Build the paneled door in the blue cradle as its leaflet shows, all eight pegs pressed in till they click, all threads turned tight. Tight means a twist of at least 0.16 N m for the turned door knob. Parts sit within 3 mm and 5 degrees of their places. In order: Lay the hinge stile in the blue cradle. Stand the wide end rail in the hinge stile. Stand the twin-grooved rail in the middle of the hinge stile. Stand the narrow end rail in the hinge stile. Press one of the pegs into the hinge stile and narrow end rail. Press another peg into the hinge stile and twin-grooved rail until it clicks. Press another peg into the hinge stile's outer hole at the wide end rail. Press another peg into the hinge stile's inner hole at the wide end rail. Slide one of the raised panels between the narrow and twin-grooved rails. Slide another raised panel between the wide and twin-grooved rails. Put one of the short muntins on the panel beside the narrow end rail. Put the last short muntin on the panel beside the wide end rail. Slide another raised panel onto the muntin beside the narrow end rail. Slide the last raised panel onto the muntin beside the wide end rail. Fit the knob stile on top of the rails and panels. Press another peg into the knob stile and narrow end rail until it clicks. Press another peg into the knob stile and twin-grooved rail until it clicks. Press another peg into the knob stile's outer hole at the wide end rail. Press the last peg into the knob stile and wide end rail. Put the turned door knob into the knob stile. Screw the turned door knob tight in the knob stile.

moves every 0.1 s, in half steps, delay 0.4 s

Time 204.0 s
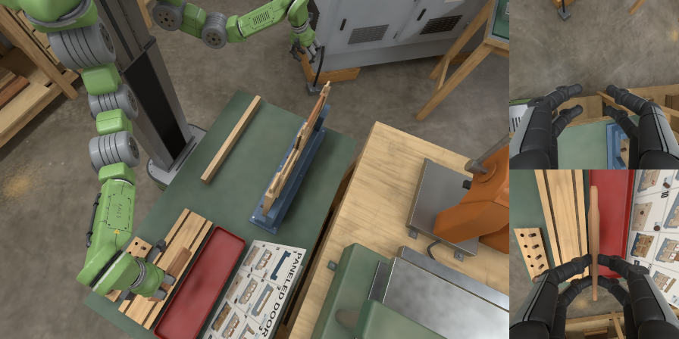C565 R442692258510599495588489454002t519492645i518510644m482509644r482492644e413649333 L556696472535593510582475449034t518525647i518475646m482475646r482525646e464670474

R569434563502500496500
R569432560
R571434559503500497500
R571436559502500496500e530446522 Le502502499
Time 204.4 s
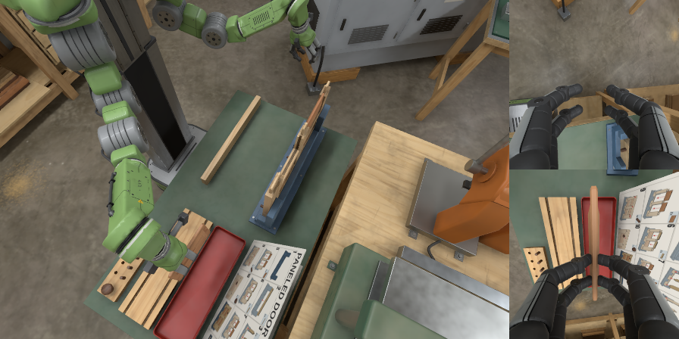C565 R457679271510599496588489454002t519492645i518510644m482509644r482492644e420644339 L556696472535593510582475449034t518525647i518475646m482475646r482525646e464670474

R572438560
R570440562
R572444563502500499500
R572444563
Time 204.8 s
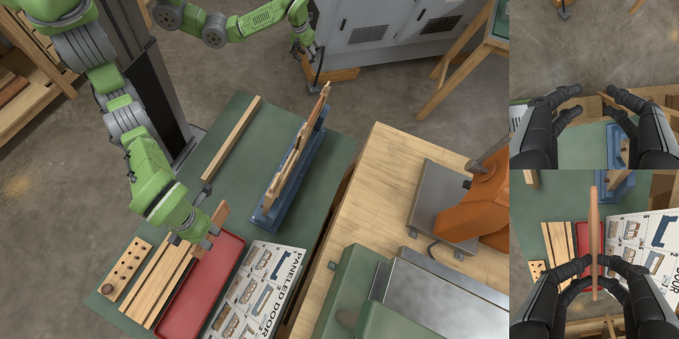C565 R472665284512599496588488454002t519492645i518510644m482509644r482492644e426636344 L556696472535593510582475449034t518525647i518475646m482475646r482525646e464670474

R574450566502498499500
R574458569
R572464573501500502500
R573472577503500503500
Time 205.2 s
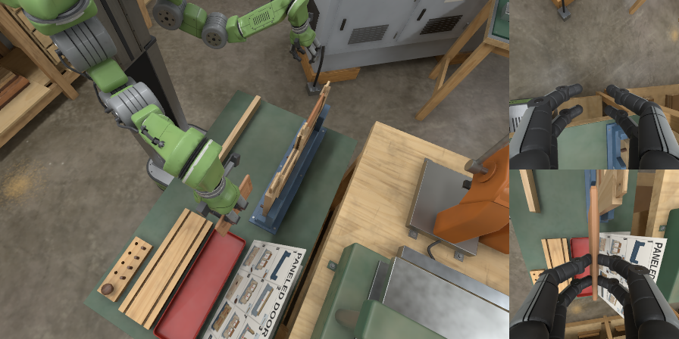C565 R488653297513599497588487454002t519492645i518510644m482509644r482492644e433626349 L556696472535593510582475449034t518525647i518475646m482475646r482525646e464670474

R573482580501500504500
R568494581501500504500t500523486m500473485
R563504581502498506500
R553512575503498507500
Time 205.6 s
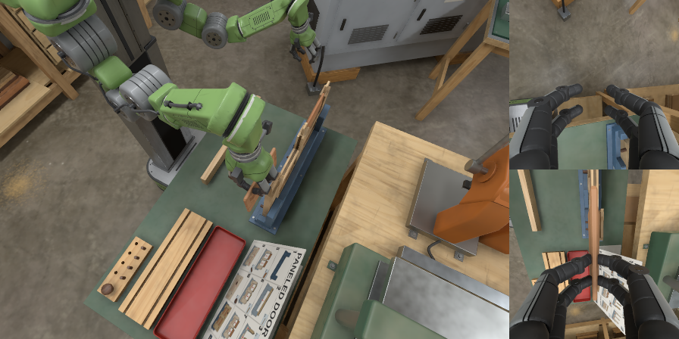C565 R504644311512599497588488455002t519492645i518510644m482509644r482492644e442617354 L556696472535593510582475449034t518525647i518475646m482475646r482525646e464670474

R539522561502500506500
R527530543501500504500
R513534523
R503532510
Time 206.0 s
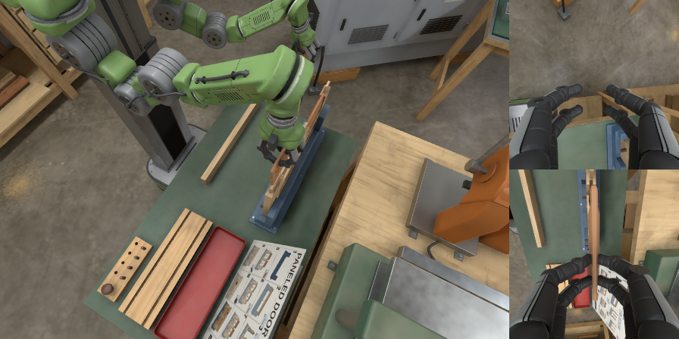C565 R520642328507600499589493455002t519492645i518510644m482509644r482492644e453613361 L556696472535593510582475449034t518525647i518475646m482475646r482525646e464670474

R497524503502500499500
R494514499
hold
hold
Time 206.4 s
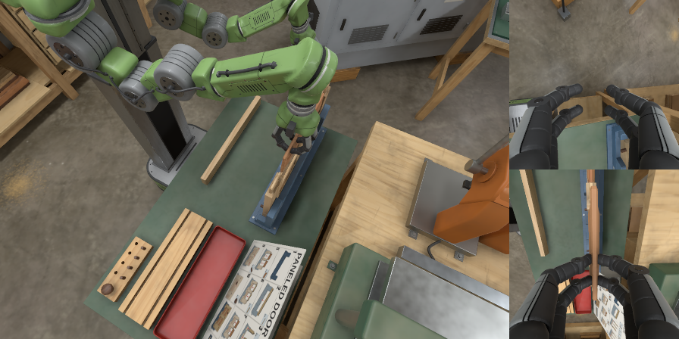C565 R527649338502600499589498455002t519492645i518510644m482509644r482492644e459615365 L556696472535593510582475449034t518525647i518475646m482475646r482525646e464670474

hold
hold
hold
hold
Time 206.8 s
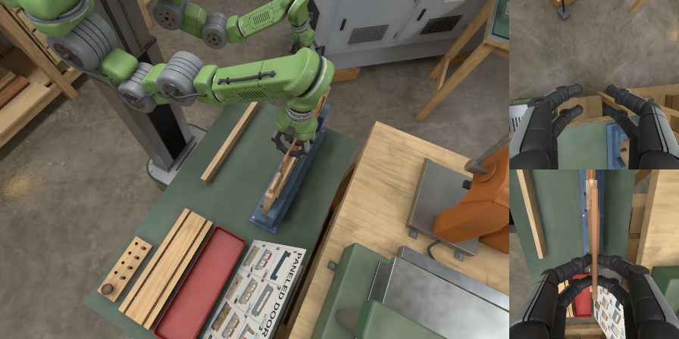C565 R527653339503600500589498455002t519492645i518510644m482509644r482492644e458620365 L556696472535593510582475449034t518525647i518475646m482475646r482525646e464670474

R496498498
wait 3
R496500501
R494504502
R494506502
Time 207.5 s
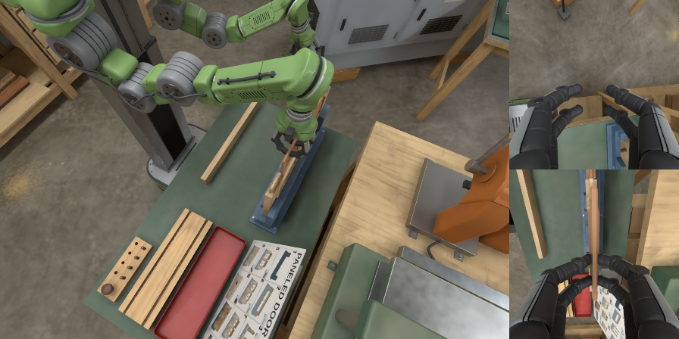C565 R527653338503600500589497455002t519492645i518510644m482509644r482492644e458619365 L556696472535593510582475449034t518525647i518475646m482475646r482525646e464670474

R494508502
R496510501501500502500
R497510500
R497510500t499523485i500473485m500474486
R496508501
